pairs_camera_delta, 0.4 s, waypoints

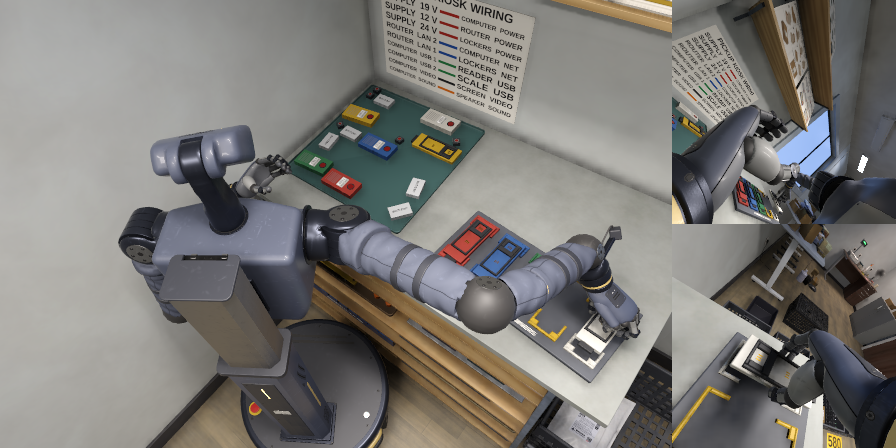R 606 214 1082, 15 57 81, 68 54 -50, 52, tips 15 13 125, 23 80 125, 6 80 125, -10 43 56, -22 42 51. L -154 -116 1196, 65 20 -73, -43 89 -14, 52, tips 15 -14 124, 21 -80 125, 4 -80 125, -12 -81 122, -27 -83 109. Base. Camera 1154, -15 -58 -80

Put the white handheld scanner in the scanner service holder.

R: position x=+2 y=+5 z=+7 rotation rx=-0.2 ry=+0.1 rz=-0.1 grip=-15 thumb thumb_x=+2 thumb_y=+35 thumb_z=-9 index index_x=-2 index_y=-19 index_z=-4 middle middle_x=+0 middle_y=-18 middle_z=-5 ring ring_x=+0 ring_y=+0 ring_z=+0 little little_x=+1 little_y=-1 little_z=+1 | L: position x=+0 y=+0 z=+0 thumb thumb_x=+0 thumb_y=+1 thumb_z=+0 index index_x=+0 index_y=+0 index_z=+0 middle middle_x=+0 middle_y=+0 middle_z=+0 ring ring_x=+0 ring_y=+0 ring_z=+0 little little_x=-1 little_y=-1 little_z=+1 | base forward=+0 left=+0 turn_left=+0.0
